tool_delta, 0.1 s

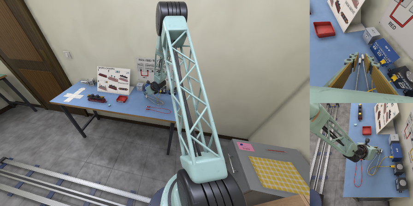R -91 706 995, -38 70 60, 73 -18 66, 27. Base. Camera 789, 0 65 76, 100 0 0

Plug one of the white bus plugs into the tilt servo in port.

R494493512505502496492 B500500500
